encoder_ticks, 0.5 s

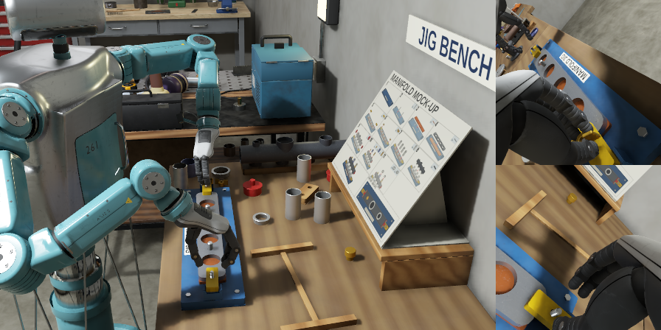R joints 40 44 -27 117 45 -83 20, 508 -239 90, 2 -2 -100, 94 34 1, 36, tips 15 21 124, 21 72 125, 4 72 125. L joints 97 63 -109 133 79 -38 -7, 357 141 69, 4 -2 -100, -23 97 -3, 8, tips 16 -34 124, 21 -55 125, 4 -58 126. Torso joints 305. Base. Camera 809 -1063 713, -24 87 -43, 97 26 -1
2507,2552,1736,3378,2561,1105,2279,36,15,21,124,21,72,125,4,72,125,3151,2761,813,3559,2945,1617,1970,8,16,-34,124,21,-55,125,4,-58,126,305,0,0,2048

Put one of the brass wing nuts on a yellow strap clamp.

2506,2551,1734,3376,2559,1106,2278,36,16,21,124,21,72,125,5,72,125,3144,2726,834,3465,3222,1560,1559,0,15,-47,120,20,-48,122,4,-50,122,306,0,0,2048
